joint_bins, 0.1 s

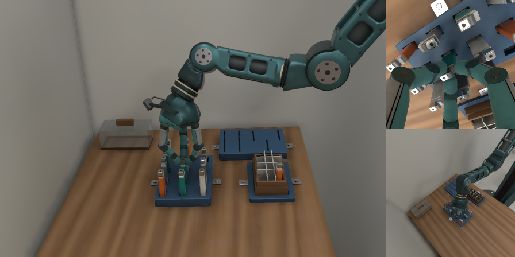R joints -38 28 73 25 -69 141, 455 352 86, 0 0 -100, -25 -97 0, 13, tips 0 -15 153, 13 8 153, -13 7 154. Torso joints 732. Base. Camera -398 1017 686, 69 -57 -44, -66 -75 -6

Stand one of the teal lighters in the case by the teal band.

128 128 129 128 128 128 0 128 131 126 124 126 126 132 126 126 128 128 128 128
